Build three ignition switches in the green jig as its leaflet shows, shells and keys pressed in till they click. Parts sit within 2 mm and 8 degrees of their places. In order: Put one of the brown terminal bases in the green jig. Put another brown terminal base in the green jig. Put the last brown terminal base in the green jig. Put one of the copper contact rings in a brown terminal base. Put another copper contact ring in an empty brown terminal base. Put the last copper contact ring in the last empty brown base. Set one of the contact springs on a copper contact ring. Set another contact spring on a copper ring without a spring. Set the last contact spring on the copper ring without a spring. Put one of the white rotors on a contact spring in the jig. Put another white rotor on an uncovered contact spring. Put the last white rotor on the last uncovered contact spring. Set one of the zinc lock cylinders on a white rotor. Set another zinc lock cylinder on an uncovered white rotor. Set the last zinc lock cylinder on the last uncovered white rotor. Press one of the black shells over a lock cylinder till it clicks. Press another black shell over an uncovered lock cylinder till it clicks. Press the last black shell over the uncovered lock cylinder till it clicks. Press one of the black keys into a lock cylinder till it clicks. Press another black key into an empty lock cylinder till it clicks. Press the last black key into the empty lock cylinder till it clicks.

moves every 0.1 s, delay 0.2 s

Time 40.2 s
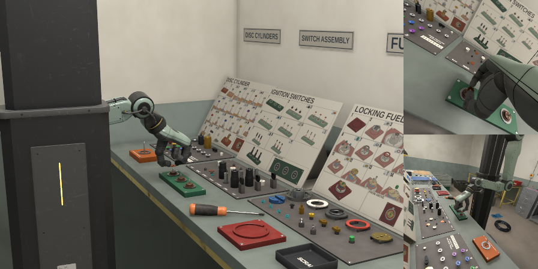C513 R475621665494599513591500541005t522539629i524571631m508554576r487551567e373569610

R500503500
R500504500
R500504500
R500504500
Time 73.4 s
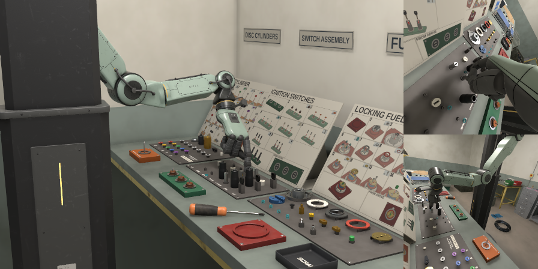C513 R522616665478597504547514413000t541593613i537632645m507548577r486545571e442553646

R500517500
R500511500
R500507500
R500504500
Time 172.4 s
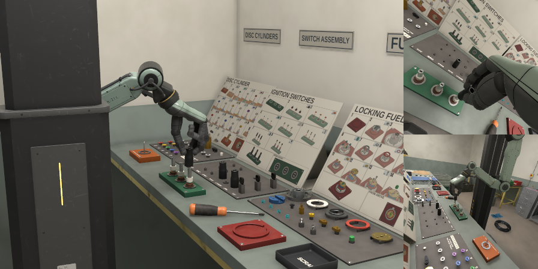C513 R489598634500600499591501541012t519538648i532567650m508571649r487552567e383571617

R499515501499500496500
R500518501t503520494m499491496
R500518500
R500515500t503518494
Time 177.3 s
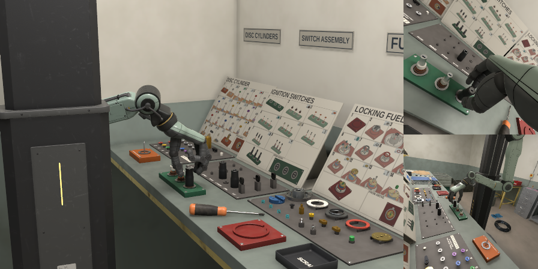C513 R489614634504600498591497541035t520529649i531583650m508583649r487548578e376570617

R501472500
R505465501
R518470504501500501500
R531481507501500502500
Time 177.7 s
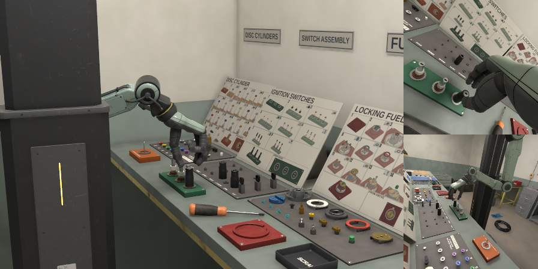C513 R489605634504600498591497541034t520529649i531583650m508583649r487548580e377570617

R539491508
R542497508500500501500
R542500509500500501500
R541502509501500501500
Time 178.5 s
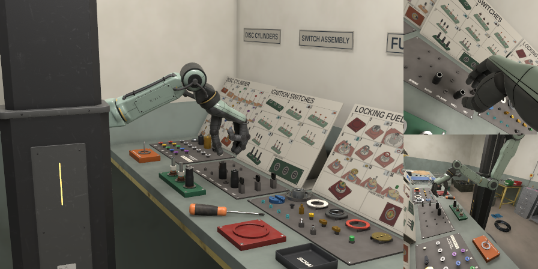C513 R521601641500600500591500541035t520529649i531583650m508583649r487548580e412569619

R499517500
hold
hold
hold
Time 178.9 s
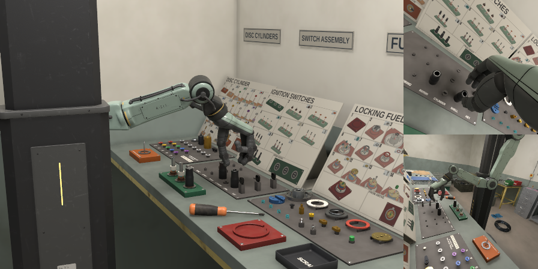C513 R524609641500600500591500541034t520529649i531583650m508583649r487548580e415568619

R501511500
R500520500
R499519500
R500513500
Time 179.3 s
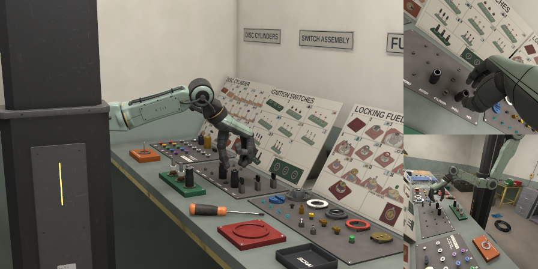C513 R524611641500600500591500541034t520529649i531583650m508583649r487548580e414568619

R500509500
R500505500
R499503499
hold
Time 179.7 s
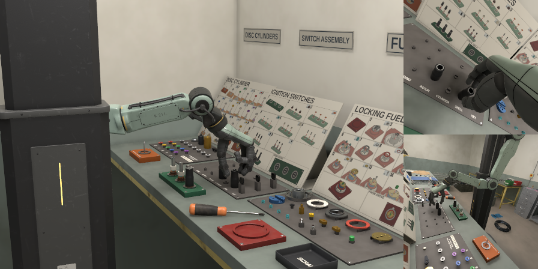C513 R524617641500600500591500541034t520529649i531583650m508583649r487548580e413569619

R500500500
hold
Rt500501500i500498500m500499500
Rt500504500i500495500m500496500
hold
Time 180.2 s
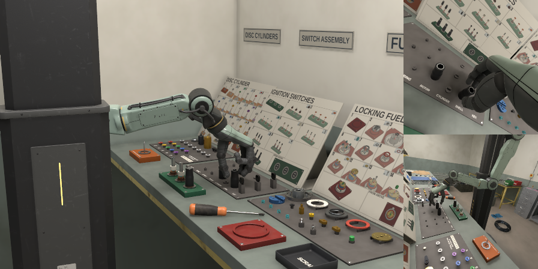C513 R524618641500600500591500541034t520529649i531583650m508583649r487548580e413569619

Rt500504500i500495500m500496500
Rt500504500i500495500m500496500
Rt500504500i500495500m500496500
Rt500504500i500495500m500496500
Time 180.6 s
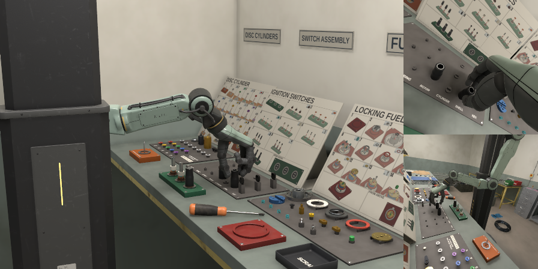C513 R524618641500600500591500541026t520533649i531578650m508579649r487548580e413569619

Rt500504500i500495500m500496500
Rt500504500i500495500m500496500
Rt500499500i500499500m500496501
Rt500510497i499495498m499497498r500500499
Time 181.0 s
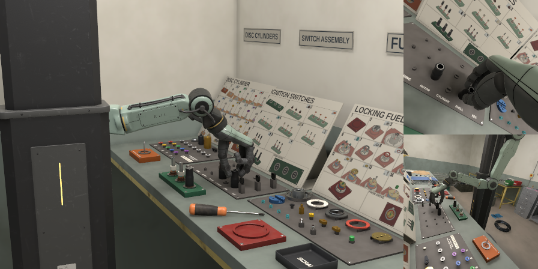C513 R524618641500600500591500541017t520537649i531572650m508574650r487548580e413569619

Rt502521493i498491496m499493496r500500497
R500500500t502525491i498489496m499491495r500500496
R500496500t502519494i499491497m500493497
R500491500m500492497r500500496
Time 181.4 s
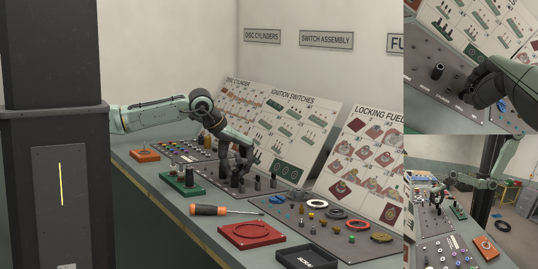C513 R524618641500600500591500541014t519539648i531570650m508573649r487548579e413569619

R499484500t502517495
R497476500i498491497r500500497
R489468502m499491496r500501497
R480463504t502519494i497490497m499490496r500501497
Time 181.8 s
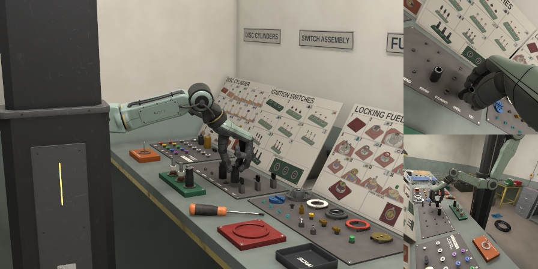C513 R524613641500600500591499541012t520540648i532570650m508573649r487548573e413569619

R469468507t502520493i497489496r500501497
R460478508t502522492i497488496m500489495r500501497
R454488509t503525491i498486495m500488494
R451495510r500502498
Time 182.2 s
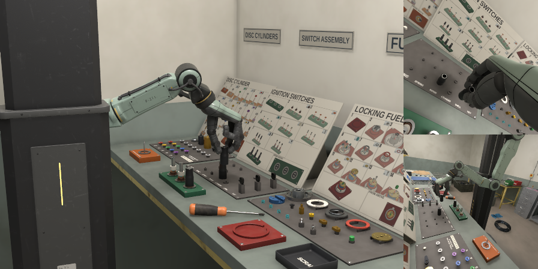C513 R513598643501600500591499541012t520540648i530570650m507573649r487549570e408570619

R451500509i498487495
R453502509
R461504508
R471506505
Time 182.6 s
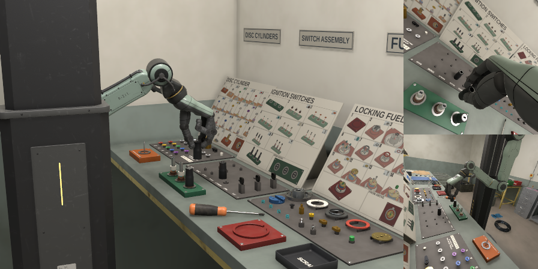C513 R492596647501600500591499541012t520540648i531569650m508573649r487551567e390571617

R485505503
R496502501
hold
hold
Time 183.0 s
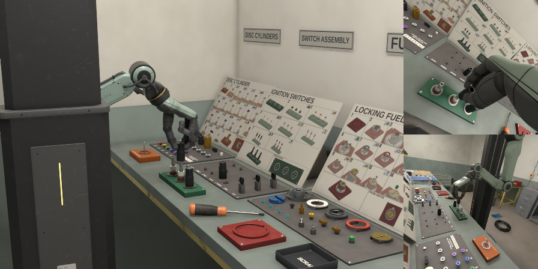C513 R482598649501600500591499541012t520540648i531569650m508573649r487552567e377570614

R499508500501500499500
R498515500502500498500
R498519500
R499519500
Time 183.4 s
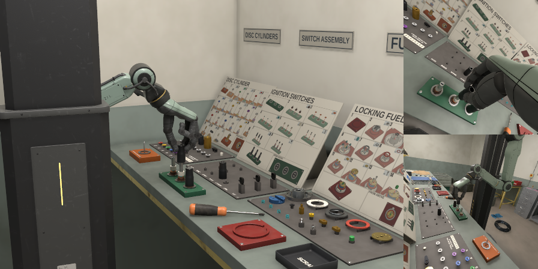C513 R482600649501600501591498541012t520540648i531569650m508573649r487552567e376570614

R500515500
R500511500
R499511500
R499512500
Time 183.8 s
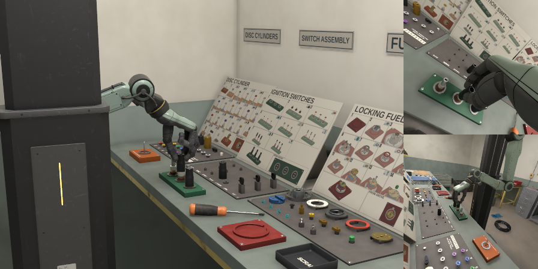C513 R482607649502600502591497541012t520540648i531569650m508573649r487552567e373569613

R500510500
R500508500
R500509500500500499500
R500510500
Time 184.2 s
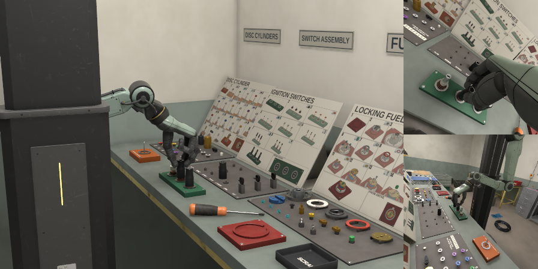C513 R482612649502600502591497541012t520540648i531569650m508573649r487552567e372569613

R499510500
R499512500
hold
hold
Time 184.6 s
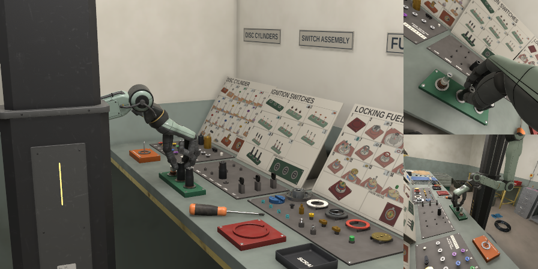C513 R482614649504600502591496541012t520540648i531569650m508573649r487552567e371569613

R499506499
R499501499
R500498500
R500497500
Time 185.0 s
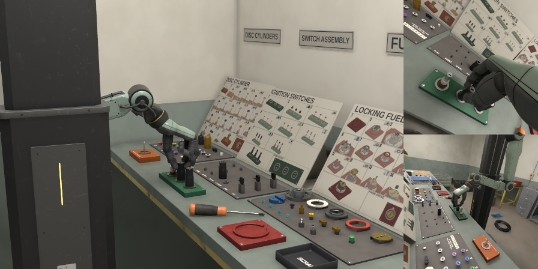C513 R481614649503600502591496541012t520540648i531569650m508573649r487552567e371569613

R500497500
hold
hold
hold
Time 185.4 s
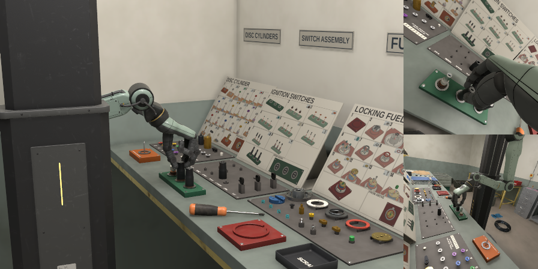C513 R481613649503600502591497541012t520540648i531569650m508573649r487552567e371569613

R500501500
R500503500
R500503500
hold
hold
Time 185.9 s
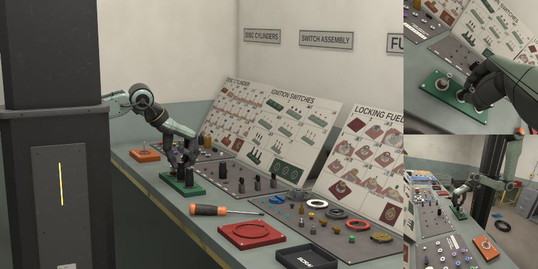C513 R482614649503600502591497541012t520540648i531569650m508573649r487552567e371569613

Rt501513496i499494498m500494498
Rt501500500i500499500m500499500
Rt500499500i500501500m500501500
hold
Rt500500499i500501500m500501500
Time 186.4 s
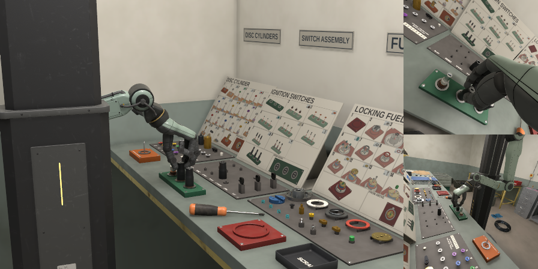C513 R482614649503600502591497541013t520539648i532570650m508573649r487552567e371569613

Ri500501500m500501500
Rt500496500i500505500m500506500r500500501
Rt500491500i500512499m500511500r500498506
Rt500491501i499513500r500497508
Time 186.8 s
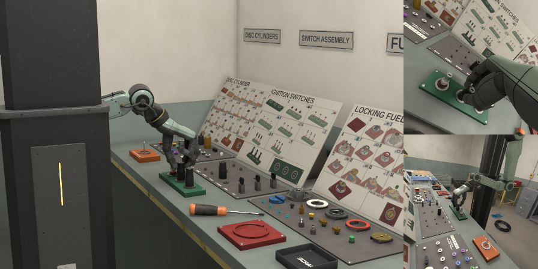C513 R482614649503600502591497541016t520537648i532571650m508575649r487552567e371569613

Rt500495500i499507500m500504500r500497508
Rm500499501r500499506
Rt500501500r500500504
R500496500r500500503
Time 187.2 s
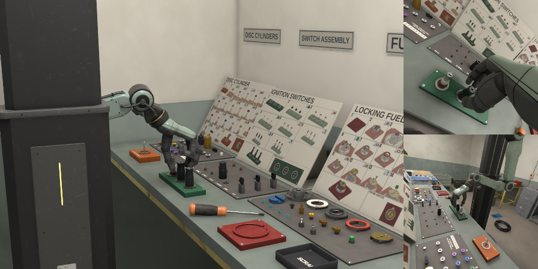C513 R482614649503600502591497541036t519529648i531584650m508585649r487549575e371569613

R500488500
R501478500
R503467501
R512470505500500501500
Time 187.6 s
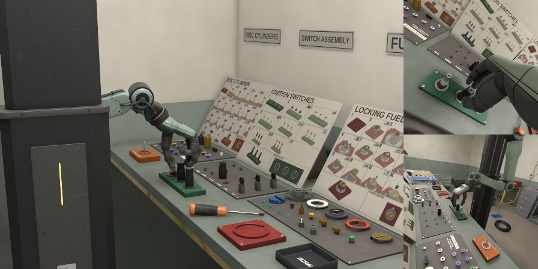C513 R481612649503600502591497541034t520530648i531583650m508583650r487548579e371569613

R526484512
R536495516499500501500
R540499518499500501500
R540500518499500501500
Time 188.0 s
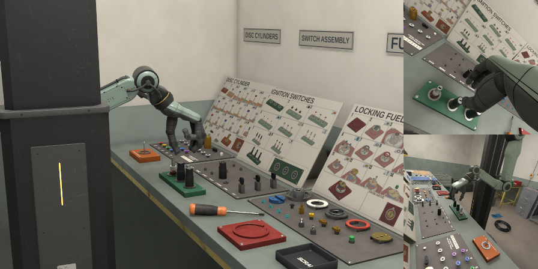C513 R485601651503600502591497541034t520530648i531583650m508583650r487548580e381570615

R539499517
R537501516500500500500
R535505516500500500500
R526513512500500500500
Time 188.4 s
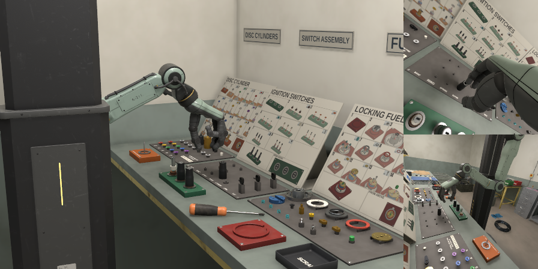C513 R505600660500600500591499541034t520530648i531583650m508583650r487548580e400571620

R512522505
R502521500
R498511499
hold
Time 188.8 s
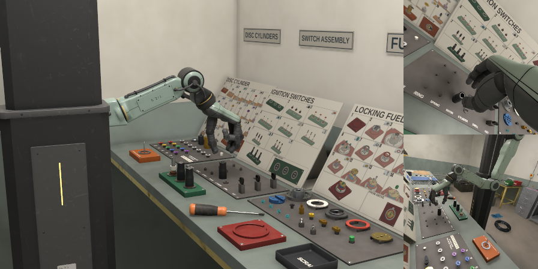C513 R516606665499600500591501541034t520530648i531583650m508583650r487548580e411569623

hold
hold
R500510500
R500519500
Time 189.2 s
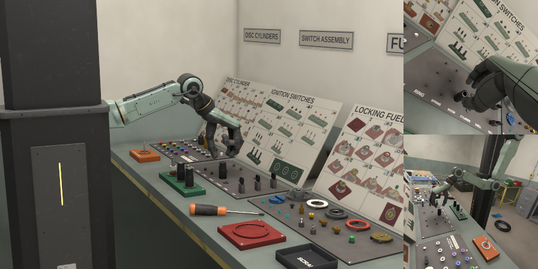C513 R516609665500600500591500541034t520530648i531583650m508583650r487548580e410569623

R499519500
R500514500
R500509500
R500505500
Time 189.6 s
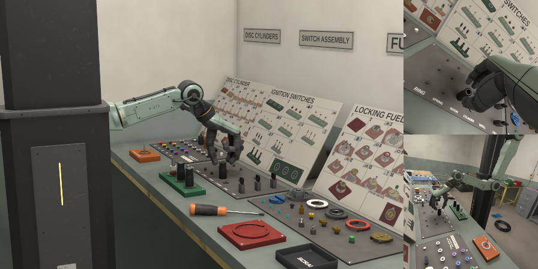C513 R516615665500600500591500541034t520530648i531583650m508583650r487548580e409569623

hold
R500501500
hold
hold
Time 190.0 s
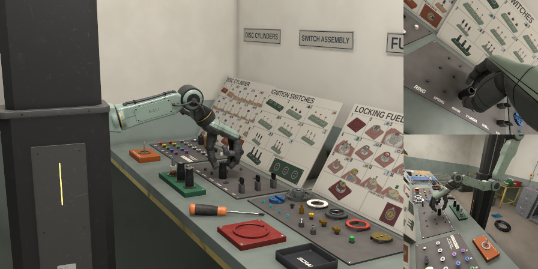C513 R516618665500600500591500541034t520530648i531583650m508583650r487548580e408569623

Rt500501500m500498500
Rt500504500i500496500m500495499
Rm500495499
Rt500504500m500495500
Rt500503500i500496500m500496500
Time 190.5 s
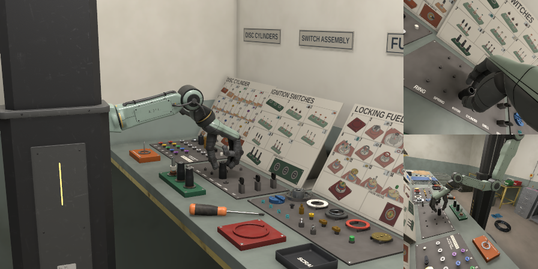C513 R516618665500600500591500541031t520531648i531582650m508581650r487548580e408569623

Rt500503500m500496500
Rt500503500i500496500m500495500
Rt500504500i500496500
Rt500501500i500496500m500499500
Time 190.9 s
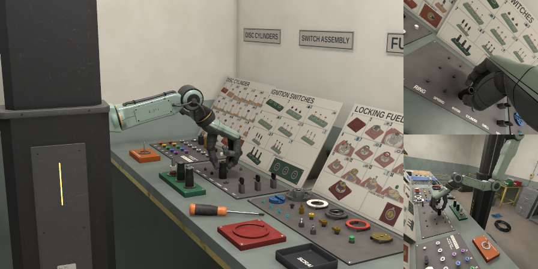C513 R516618665500600500591500541022t520535648i531577650m508575649r487548580e408569623

Rt500499500i500496500m500501500
Ri500496500
Ri500496500
Rt500501500i500501500
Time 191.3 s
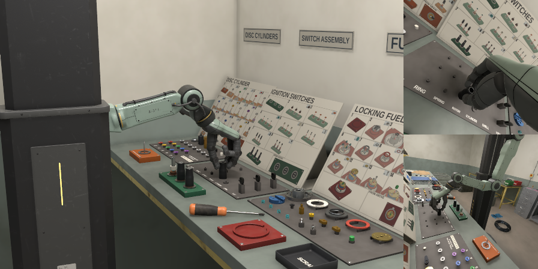C513 R516618665500600500591500541018t520536649i531572650m508574650r487548580e408569623

Rt500509498i499498499m500496498r500500499
Rt501515496i499495498m500494497r500500496
Rt501513497
R500499500t501513496i499492497m500493497r500500496
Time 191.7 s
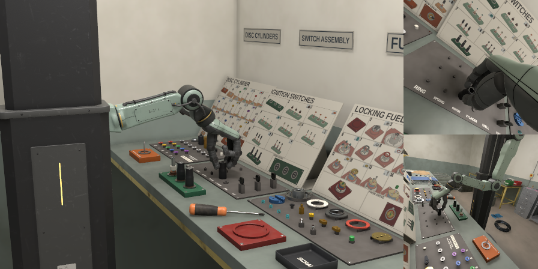C513 R516618665500600500591500541017t520536649i531571650m508574650r487548579e408569623

R500496500t501516495i498491497m500492497r500500497
R499491500t501517495m499491497r500500497
R499484499t501518495i498491497m499490497r500500497
R497477500t502519494i499490497m499490496r500501497
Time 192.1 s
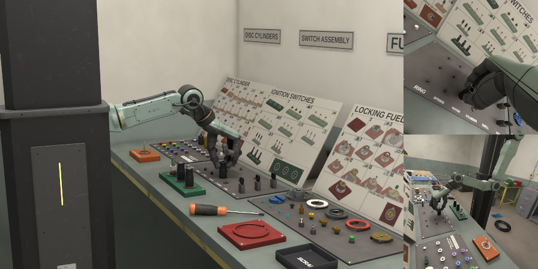C513 R516617665500600500591500541014t520539648i531570649m508573649r487548574e408569623

R491468500r500501497
R482463500t502521493i498489496m500490495r500501497
R470469501t502524492i497488496m500489495
R461478501t502525491i497488495m500488495r500501498
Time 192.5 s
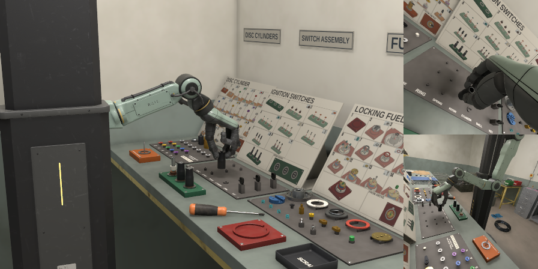C513 R514607665500600500591499541013t520539648i531570650m508572649r487549571e408569623

R456488501r500502499
R453495501
R452500502r499501499
R454502501
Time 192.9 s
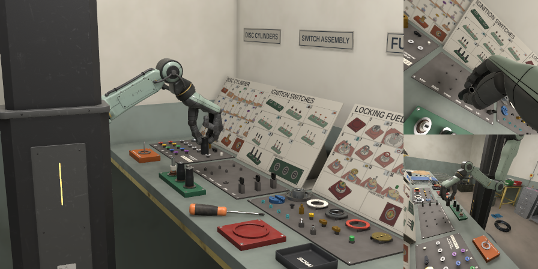C513 R498596665501600500591499541013t520539648i530569649m508572649r487550568e397571620

R461504501
R471506501
R484505500
R495502500
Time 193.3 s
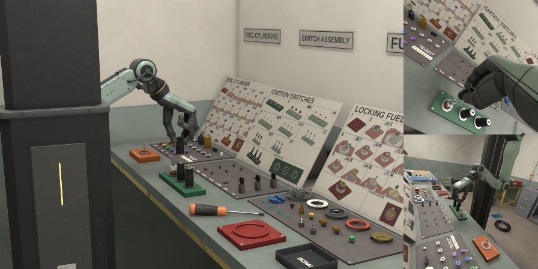C513 R481597665501600500591499541013t520539648i530569649m508572650r486551567e381570612

hold
hold
R500508500
R499516500500500498500
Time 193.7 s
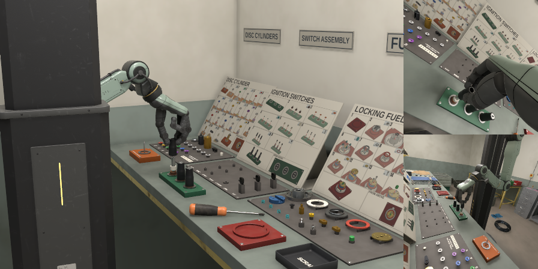C513 R475598665500600500591500541013t520539648i530569649m508572650r486551567e378570610

R499519500
R499518500
R500514500500500500500
R500512500
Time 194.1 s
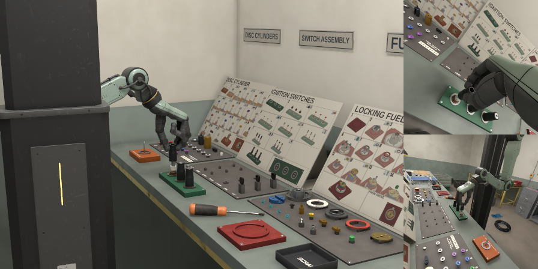C513 R475603665501600500591499541013t520539648i530569649m508572650r486551567e375569609

R500511500
R499511500
R500510500
R500509500
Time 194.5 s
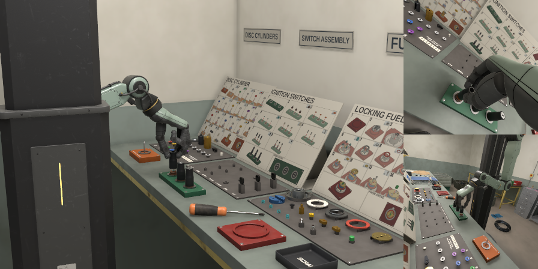C513 R475609665501600500591499541013t520539648i530569649m508572650r486551567e374569608

R500509500
R500510500
R499510499
R499512499
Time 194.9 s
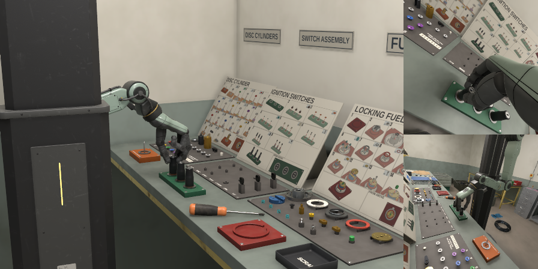C513 R475614666502600500591498541013t520539648i530569649m508572650r486551567e374569608

hold
hold
R499506499
R499501499
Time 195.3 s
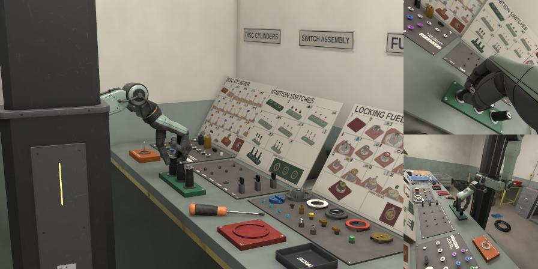C513 R475614666503600501591497541013t520538648i530569649m508572649r486551567e373569608

R500499500
R500497500
hold
R500498500
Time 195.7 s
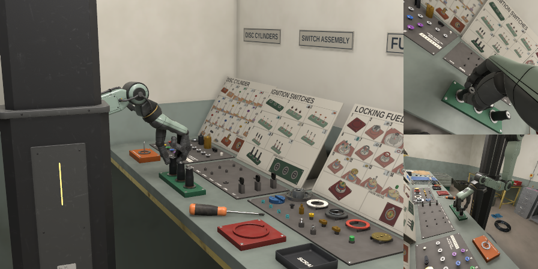C513 R475614665502600500591498541013t520539648i530569649m508572649r486551567e373569608

hold
hold
hold
R500502500
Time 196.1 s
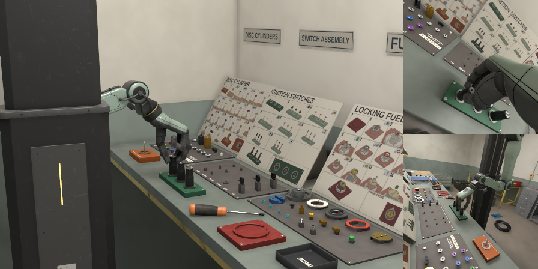C513 R475613665502600500591499541013t520539648i530569649m508572649r486551567e374569608

R500504500
hold
hold
Rt502520494i499491497m499491496
Rt501507498i500497499m500497499
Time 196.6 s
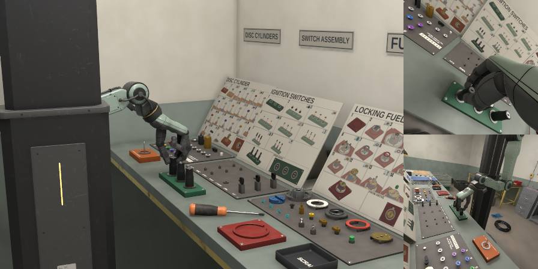C513 R475614665502600500591498541013t520539648i530569649m508572649r486551567e374569608

Rt500499500i500501500m500501500
hold
Rt500499500i499501500m500501500
Rm500501500
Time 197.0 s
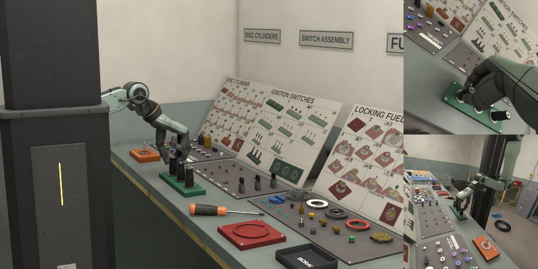C513 R475614665502600500591498541016t520537648i531571649m508573650r486551567e373569608

Rt500498500i500503500m500503500
Rt500493500i500509500m500508500r500499504
Rt500491500i500513500m500509500r500499506
Rt500495500i500509500m500506500r501499506
Rt500499500i500503500r501499507
R500500500r500499506
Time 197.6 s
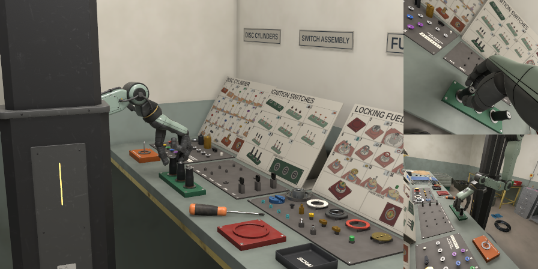C513 R475614665502600500591499541030t520531648i530579649m508581650r486550571e373569608

R500499500r500499505
R500493500r500499503
R500487500
R500485500
